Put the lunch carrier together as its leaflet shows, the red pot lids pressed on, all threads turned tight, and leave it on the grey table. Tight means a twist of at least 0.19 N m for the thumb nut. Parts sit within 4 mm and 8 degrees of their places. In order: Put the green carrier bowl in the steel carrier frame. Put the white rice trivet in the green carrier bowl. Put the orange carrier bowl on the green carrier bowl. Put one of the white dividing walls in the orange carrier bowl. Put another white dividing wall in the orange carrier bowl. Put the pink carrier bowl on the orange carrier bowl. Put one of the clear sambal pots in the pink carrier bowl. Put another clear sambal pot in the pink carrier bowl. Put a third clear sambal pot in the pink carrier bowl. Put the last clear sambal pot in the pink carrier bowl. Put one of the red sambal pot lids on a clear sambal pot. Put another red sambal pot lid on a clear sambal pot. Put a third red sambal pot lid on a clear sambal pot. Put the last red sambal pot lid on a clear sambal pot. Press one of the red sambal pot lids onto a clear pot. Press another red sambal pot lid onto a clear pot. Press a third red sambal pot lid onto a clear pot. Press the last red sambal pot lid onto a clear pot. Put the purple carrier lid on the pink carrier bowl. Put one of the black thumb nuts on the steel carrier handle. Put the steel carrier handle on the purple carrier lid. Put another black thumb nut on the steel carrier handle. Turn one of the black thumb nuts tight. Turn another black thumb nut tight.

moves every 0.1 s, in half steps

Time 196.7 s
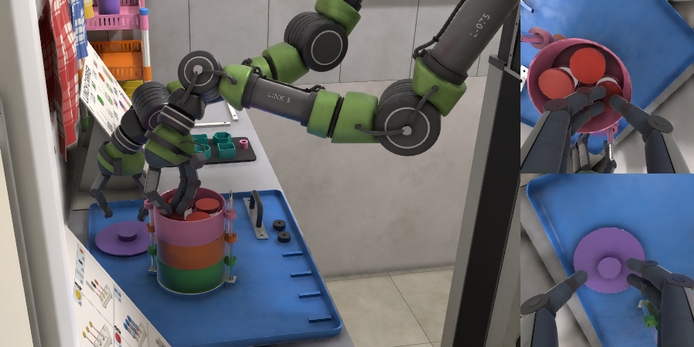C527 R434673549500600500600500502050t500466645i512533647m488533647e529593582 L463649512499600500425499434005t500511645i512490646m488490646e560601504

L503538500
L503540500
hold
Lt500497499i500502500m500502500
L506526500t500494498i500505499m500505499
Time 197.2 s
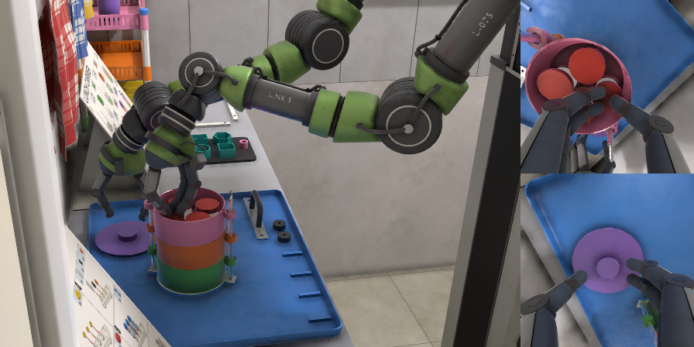C527 R435673549500600500600500502050t500466645i512533647m488533647e528593582 L463649512499600500424499434005t500511645i512489646m488489646e560601504

L506508500t500490495i500508497m500509497
L506494500t500488495i500509497m500510497
L504480501t500492497m500507498
L508474518t500496499i500503499m500504499
L514476541t500508504i500494503m500494503
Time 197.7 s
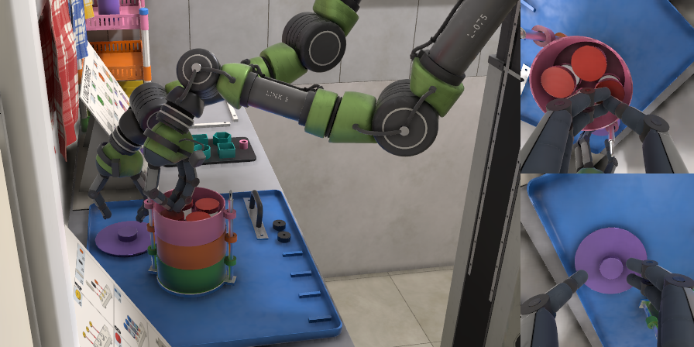C527 R433673549500600500600500502050t500466645i512533647m488533647e528593582 L463647514500600500425500434000t500504642i512495644m488495644e560601504

L517486560
L518496566t500507503
L511506549
L507516528
L503524511
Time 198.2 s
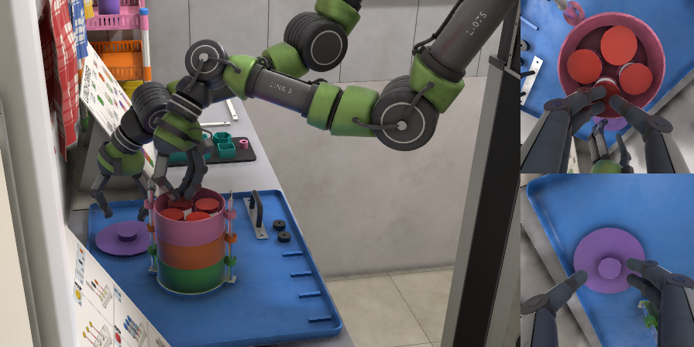C527 R434673550500600500600500502050t500466645i512533647m488533647e528593582 L465648523500600500425500434004t500511645i512490646m488490647e560601508

L503528503
L503530500
L504536498
L504540498
L504540498
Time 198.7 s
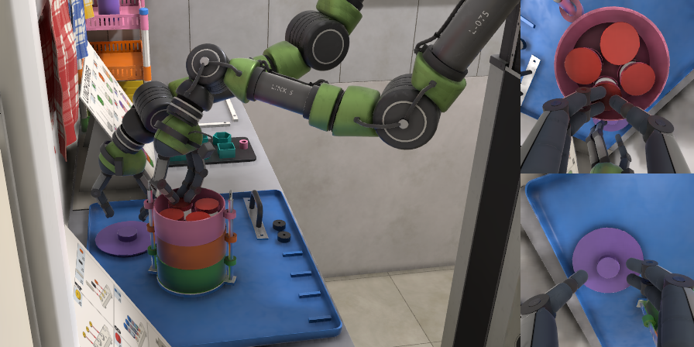C527 R435673549500600500600500502050t500466645i512533647m488533647e528593582 L465649524498600500425499434005t500511645i512490646m488490646e560600508

L504540498t500499500m500501500
L504538498t500495498i500503499m500504499
L504524498t500491497i500507498m500507498
L504508498t500487495i500510497m500510497
L507492498t500488495i500509497m500509497
